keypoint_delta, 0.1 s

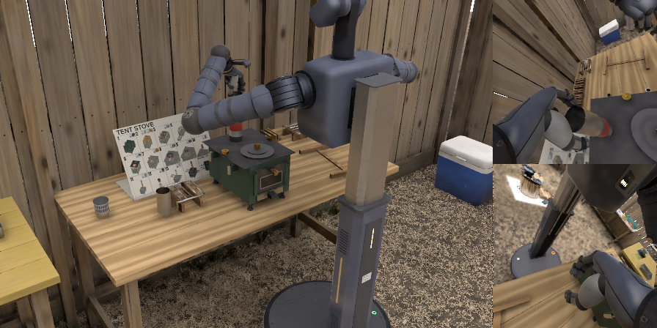R 346 811 2005, 1 100 -1, -27 -1 -96, 32, tips 15 23 124, 24 70 125, 6 70 125, -10 40 66, -22 39 59. L -39 714 1981, -1 100 2, -42 1 -91, 73, tips 15 -3 125, 24 -90 126, 6 -91 126, -10 -41 63, -22 -40 57. Base. Camera 1836, 0 46 89, 100 -1 0

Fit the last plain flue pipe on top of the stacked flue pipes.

Rt500500500i500500500m500500500r500500500l500500500 L500497500t500501500i500500500m500499500r500500502l500500501 B500500500
